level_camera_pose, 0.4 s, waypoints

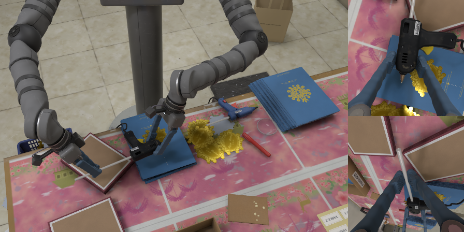R -232 992 567, 43 90 -4, -46 26 85, 5. L -48 1000 669, -36 89 -27, -47 7 88, 42. Camera 1109, 1 78 62, 100 -1 0
R442748392543590496454526585005 L488750417464589473453507588042

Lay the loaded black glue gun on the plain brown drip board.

R443748392543590496454526585000 L488750417464589473453507588032
